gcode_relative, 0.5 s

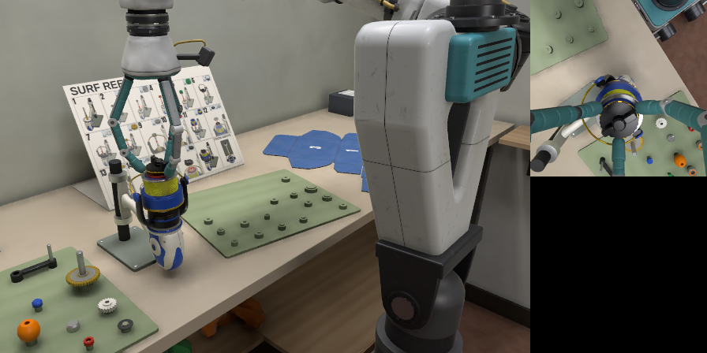R 401 154 205, 0 1 -100, -40 92 0, 42, tips 0 -27 199, 24 14 200, -24 14 199. Camera -204 550 486, 63 -67 -39, -73 -69 1

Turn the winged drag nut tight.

G91 G1 X-0.1 Y-0.1 Z0.6 A0.3 B0.0 C54.6 S49.7
M100 (thumb) 0.0 -3.0 0.1
M100 (index) 1.9 0.9 0.1
M100 (middle) -3.7 1.7 0.0
